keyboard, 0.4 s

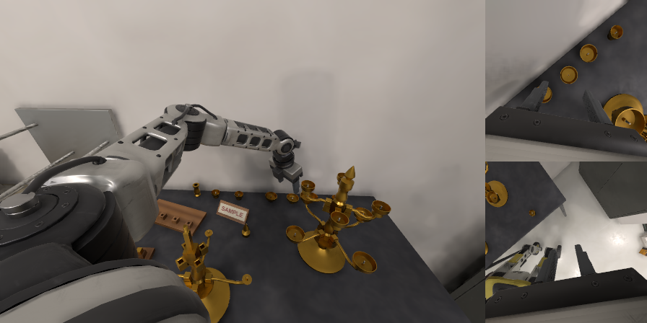R 419 188 -114, 9 98 18, 89 0 -46, 35. L 171 451 540, 27 94 19, 57 0 -82, 68. Base. Head 48 33. Camera 557, 0 54 84, 100 0 0

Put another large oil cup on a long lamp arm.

L> d24 f34 w13 q1
